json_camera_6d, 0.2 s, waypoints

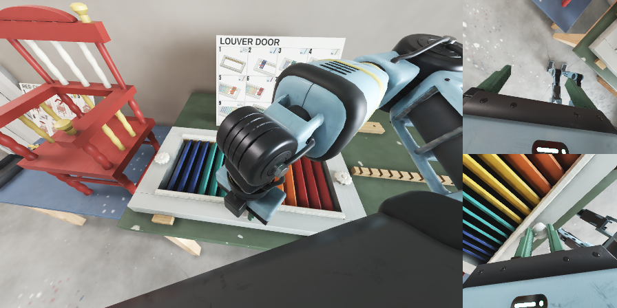R 30 122 341, 2 63 77, 74 51 -43, 28. L -396 124 199, 0 63 77, 96 -22 18, 110. Base. Camera 1261, 0 -63 -77
{"right": {"position": [0.030, 0.122, 0.341], "rotation": [0.668, -0.582, 0.464, 0.744, 0.509, -0.432], "gripper": 0.028}, "left": {"position": [-0.396, 0.124, 0.199], "rotation": [-0.278, -0.742, 0.610, 0.960, -0.215, 0.177], "gripper": 0.110}, "base": [0.000, 0.000, 0.000]}

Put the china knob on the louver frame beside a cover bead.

{"right": {"position": [0.030, 0.122, 0.341], "rotation": [0.668, -0.582, 0.464, 0.744, 0.510, -0.432], "gripper": 0.038}, "left": {"position": [-0.397, 0.124, 0.199], "rotation": [-0.278, -0.742, 0.610, 0.960, -0.215, 0.177], "gripper": 0.110}, "base": [0.000, 0.000, 0.000]}
